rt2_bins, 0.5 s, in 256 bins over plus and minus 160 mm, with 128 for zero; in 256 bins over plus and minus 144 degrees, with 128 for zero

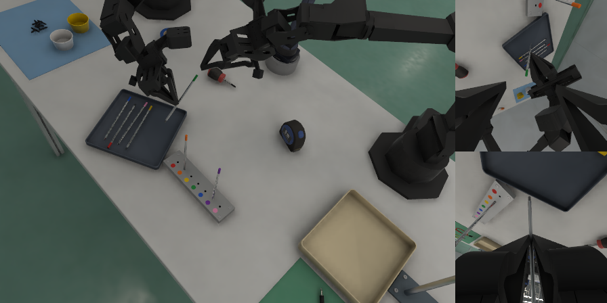R 420 -55 123, -22 55 -80, -69 -67 -27, 4. L 363 1 235, 33 -62 -71, 87 -9 48, 66. Camera 785 295 713, -48 -25 -84, -63 77 14

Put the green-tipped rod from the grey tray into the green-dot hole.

0 126 131 133 130 131 127 255 128 128 128 128 128 128 0
